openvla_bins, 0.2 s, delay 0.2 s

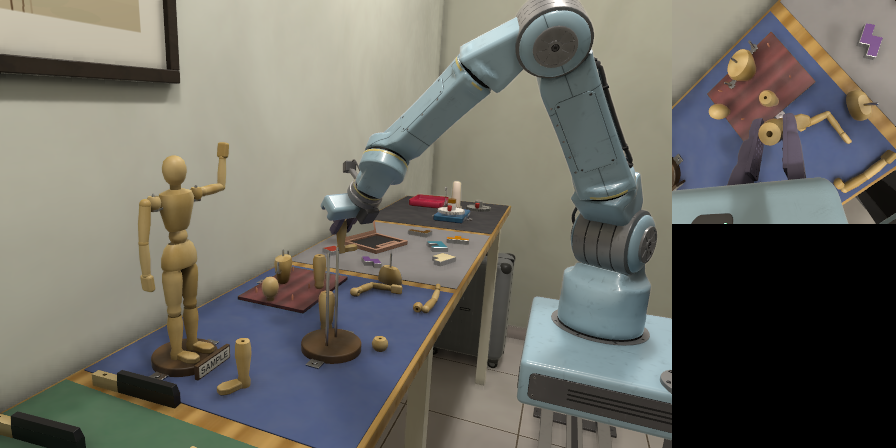R 19 6 1027, -37 64 67, 82 -12 56, 21. Base. Camera 1223, 2 -97 -24

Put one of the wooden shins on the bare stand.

125 120 97 128 155 134 0 128 128 128
